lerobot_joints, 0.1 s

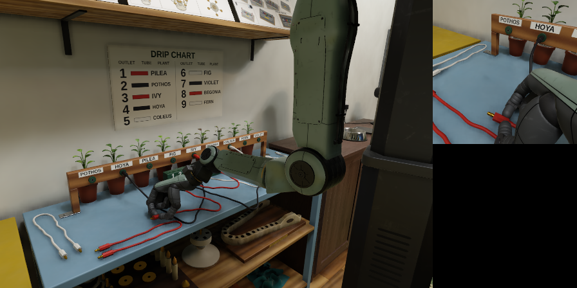R joints 13 -12 96 40 -56 -19, 484 66 792, -1 50 -87, 100 2 0, 0, tips 21 42 128, 25 66 131, 8 54 76, -14 51 68. Torso joints 744. Base. Camera -109 573 1263, 56 -78 -28, -81 -59 1
{"j1.pos": 13.5, "j2.pos": -11.6, "j3.pos": 95.9, "j4.pos": 40.1, "j5.pos": -56.5, "j6.pos": -18.8, "grip.pos": 0, "thumb_x.pos": 21.4, "thumb_y.pos": 41.6, "thumb_z.pos": 128.1, "index_x.pos": 24.6, "index_y.pos": 66.4, "index_z.pos": 130.8, "middle_x.pos": 8.4, "middle_y.pos": 54.0, "middle_z.pos": 75.9, "ring_x.pos": -13.6, "ring_y.pos": 51.4, "ring_z.pos": 67.6, "t1.pos": 743.9, "forward.pos": 0.0, "left.pos": 0.0, "turn_left.pos": 0.0}

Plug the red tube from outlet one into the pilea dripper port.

{"j1.pos": 12.9, "j2.pos": -12.2, "j3.pos": 101.3, "j4.pos": 34.6, "j5.pos": -56.7, "j6.pos": -9.4, "grip.pos": 0, "thumb_x.pos": 24.5, "thumb_y.pos": 60.1, "thumb_z.pos": 118.3, "index_x.pos": 28.6, "index_y.pos": 49.0, "index_z.pos": 119.5, "middle_x.pos": 8.4, "middle_y.pos": 53.3, "middle_z.pos": 76.5, "ring_x.pos": -13.5, "ring_y.pos": 51.5, "ring_z.pos": 67.6, "t1.pos": 744.0, "forward.pos": -0.1, "left.pos": 0.0, "turn_left.pos": 0.0}
